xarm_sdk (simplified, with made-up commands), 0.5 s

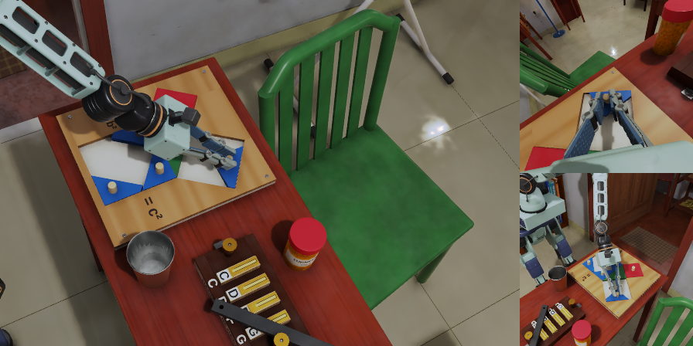R 677 -61 39, 65 -35 -68, -47 -88 0, 14. Camera 307 -559 1057, 35 37 -86, 84 -53 11
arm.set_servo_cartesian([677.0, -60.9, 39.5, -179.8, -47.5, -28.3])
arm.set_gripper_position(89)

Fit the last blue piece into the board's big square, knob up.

arm.set_servo_cartesian([673.1, -58.1, 53.8, -179.8, -47.6, -28.4])
arm.set_gripper_position(1)
